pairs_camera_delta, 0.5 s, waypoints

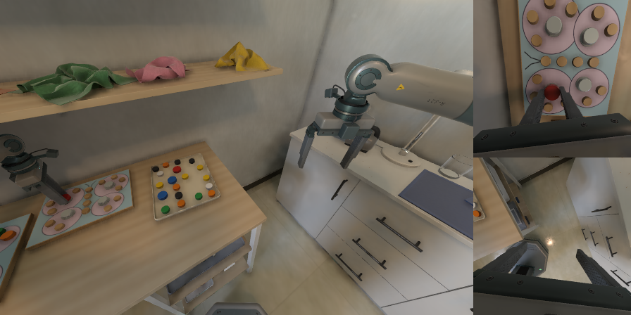R 277 19 507, 0 76 65, 100 1 -1, 128. L -710 162 641, 0 76 65, 65 50 -58, 40. Base. Camera 584, 0 -76 -65

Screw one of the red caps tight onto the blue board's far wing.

R: position x=+0 y=+0 z=+0 rotation rx=+0.1 ry=+0.0 rz=+0.0 | L: position x=+1 y=+3 z=+1 rotation rx=+0.0 ry=+51.9 rz=+44.2 grip=-8 | base forward=+0 left=+0 turn_left=+0.0
